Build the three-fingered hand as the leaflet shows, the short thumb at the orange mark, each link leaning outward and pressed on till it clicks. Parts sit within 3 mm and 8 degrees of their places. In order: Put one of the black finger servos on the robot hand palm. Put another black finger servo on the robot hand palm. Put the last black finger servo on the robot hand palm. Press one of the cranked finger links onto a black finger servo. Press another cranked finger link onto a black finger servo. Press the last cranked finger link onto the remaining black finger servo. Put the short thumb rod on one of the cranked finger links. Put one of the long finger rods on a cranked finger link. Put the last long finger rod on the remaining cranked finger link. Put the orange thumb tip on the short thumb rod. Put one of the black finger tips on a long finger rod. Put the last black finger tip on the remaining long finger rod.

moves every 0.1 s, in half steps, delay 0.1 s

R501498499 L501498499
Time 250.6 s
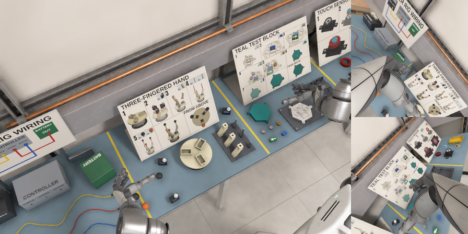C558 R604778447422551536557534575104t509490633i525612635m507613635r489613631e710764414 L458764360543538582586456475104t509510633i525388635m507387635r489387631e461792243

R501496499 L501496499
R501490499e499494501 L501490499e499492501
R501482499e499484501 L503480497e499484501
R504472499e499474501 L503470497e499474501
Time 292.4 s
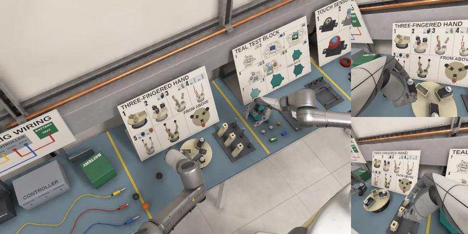C558 R566802432448577463442501582017t515527634i516574635m507547580r489543571e693775404 L495815402525587544587500451021t514475634i516426635m507451568r489454560e464750292

L514498528500460503500t501469490e536538563
L513502527500462503500t501469490e539536563
L513506524499464501500t501469490e539534558
L513508518500470500500t501469490e537532550
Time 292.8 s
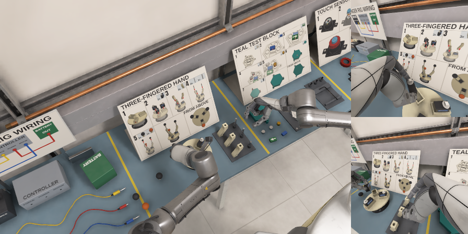C558 R566802432448577463442501582017t515527634i516574635m507547580r489543571e693775404 L497815408512587549597500477021t514475634i516426635m507451568r489454560e471757303

L510512513501476501500t501469490e533528538
L506516506501480501500t500469490e527522527
L501514501500488500500t500469490
L501516499500494500500t500469490
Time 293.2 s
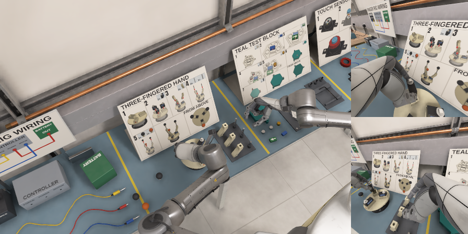C558 R567802432448577463442501582017t515527634i516574635m507547580r489543571e693775404 L498818411502586550600500495021t514475634i516426635m507451568r489454560e477763310

L500512497t500469490
Lt500469490
Lt500469490
Lt500469490
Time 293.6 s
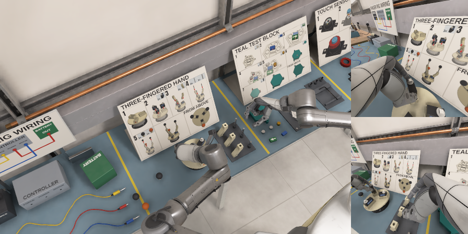C558 R567802432448577463442501582017t515527634i516574635m507547580r489543571e693775404 L498820411501586550600500498021t514475634i516426635m507451568r489454560e478764311

Lt500469490
L500500497t500469490
L499506499499498499500t500469490
L499510499499496496500t500469490
L499510499500496497500t500469490
L499508499t500469490
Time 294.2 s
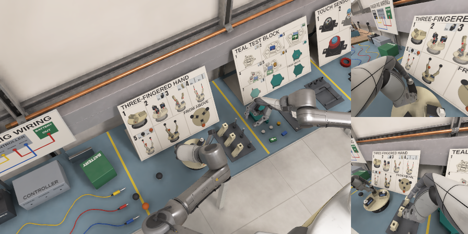C558 R567802432448577463442501582017t515527634i516574635m507547580r489543571e693775404 L498822411502587550600499499021t514475634i516426635m507451568r489454560e479765311

L499508499t500469490
L500508497t499469490
L500510497t499469490
L500510497t499469490
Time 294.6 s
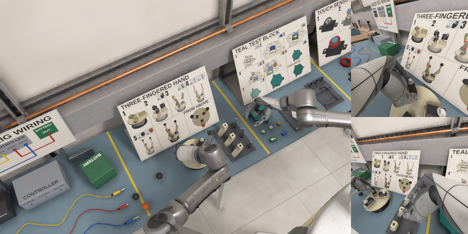C558 R567802432448577463442501582017t515527634i516574635m507547580r489543571e693775404 L498824411501587550600499500021t514475634i516426635m507451568r489454560e480766311

L500510497t499469490
L500510497t499469490
L500510497t499469490
L500510497t499469490
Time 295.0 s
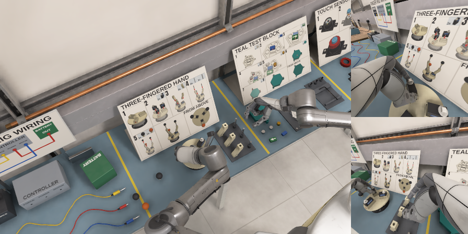C558 R567802432448577463442501582017t515527634i516574635m507547580r489543571e693775404 L498827411501587550600499500021t514475634i516426635m507451568r489454560e481768311

L500506497t499469490
Lt499469490
L500502497t499469490
Lt499469490
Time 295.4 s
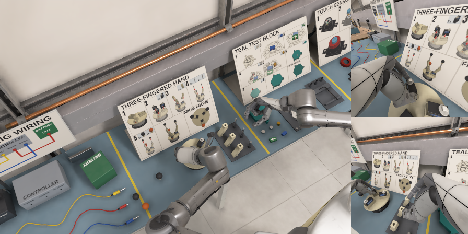C558 R567802432448577463442500582017t515527634i516574635m507547580r489543571e693775404 L498827411501587550600499500021t514475634i516426635m507451568r489454560e481768311

Lt499469490
Lt499484496i503516496
Lt500500501i500501500
L500500497t500501500i500499500
hold
L500496494t500500499i500499500e496492504
L501488490
L500476480t499504500i500496500m500500501r500500501
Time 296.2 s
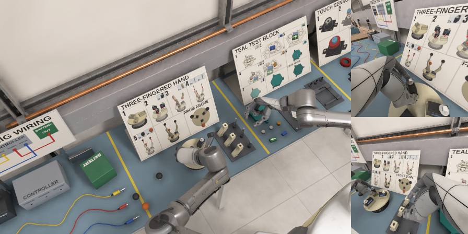C558 R567802432448577463442501582017t515527634i516574635m507547580r489543571e693775404 L498827411501587550600499500025t514478634i516423635m507451568r489454560e480767311

L500462472t499506500i500492500m500501506r500502505
L504454470501506499500t499504500r500501506
L515454479503516500500i501496500m500500506r500501506
L525464497503526500500m500500506r500501506e476472490
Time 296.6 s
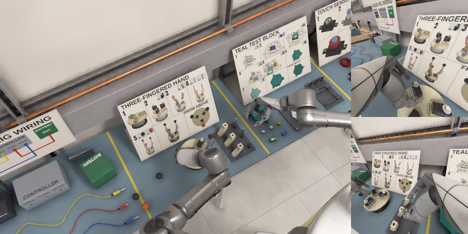C558 R567802432448577463442500582017t515527634i516574635m507547580r489543571e693775404 L499820406503586550600498497032t513483634i516416635m507452573r489455565e477765307

L536478521506534500500i500501500m500500506e484474504
L539488538507536499500m500501505r500501503e493482513
L542496543506538497500r500500502e497488514
L542500543506538497500r500500501e499488516
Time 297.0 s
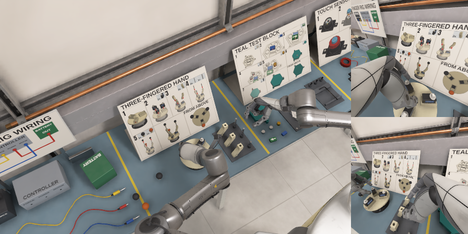C558 R567802432448577463442501582017t515527634i516574635m507547580r489543571e693775404 L506816411515585551597499474032t513483634i516416635m507453580r489457570e474761307

L540502542506538497500e500488517
L540504542508538497500e503492517
L540506545507538496500e506494520
L540508545507538496500e507494524
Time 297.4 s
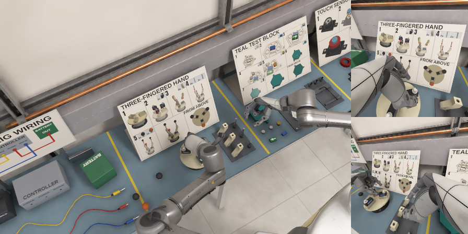C558 R567802432448577463442500582017t515527634i516574635m507547580r489543571e693775404 L515817420529582549586499449032t513483634i516417635m507453580r489456571e474759310

L539510543507536496500e510494527
L539512543507536496500
L539512543504538496500
L536514541504536496500
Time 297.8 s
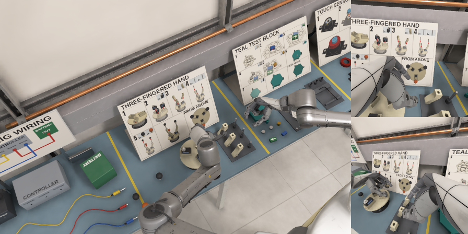C558 R567802432448577463442501582017t515527634i516574635m507547580r489543571e693775404 L524819430543580542570499429032t513483634i516417635m507453580r489456571e476757316

L532514536504532496500
L527516527504526496500
L523514520504522496500
L517514514503516497500
